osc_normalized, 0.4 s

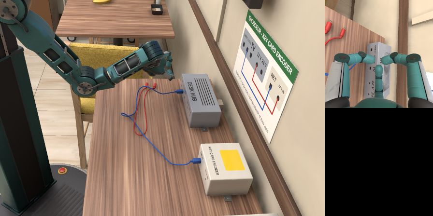R 392 448 154, 19 80 -56, 86 15 50, 16, tips 0 -19 135, 13 8 134, -13 8 134. Base. Camera 887 -583 855, -35 70 -62, 87 49 7

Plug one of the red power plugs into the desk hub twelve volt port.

[-0.263, 0.283, -0.205, -0.211, 0.011, 0.225, 0.69, 0.000, 0.005, 0.008, 0.009, 0.006, 0.012, -0.009, 0.006, 0.012, 0.000, 0.000, 0.000]
